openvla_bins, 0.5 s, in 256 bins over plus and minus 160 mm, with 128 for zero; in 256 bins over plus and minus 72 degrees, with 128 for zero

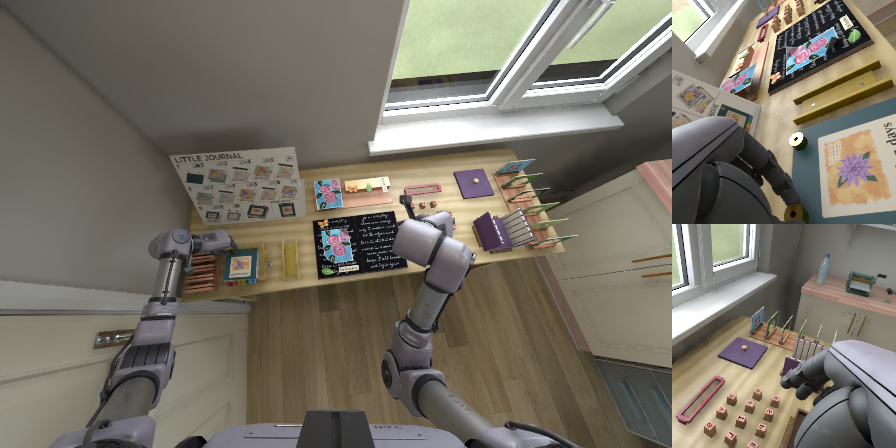R 234 -10 618, -7 -6 100, 98 -16 6, 96, tips 15 -12 123, 26 105 124, 5 106 125, -16 106 122, -40 102 103. L -404 101 859, 0 37 93, -87 46 -18, 4, tips 17 -33 124, 21 -58 125, 5 -45 62, -12 -43 55, -28 -40 51. Base. Camera 1722, 0 -37 -93

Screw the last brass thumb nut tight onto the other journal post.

128 128 128 128 128 128 255 128 128 128 128 128 128 128 128 128 128 128 128 128 128 128 129 128 128 128 141 160 0 128 121 123 127 134 124 128 128 128 128 128 129 128 128 128 128 128 128
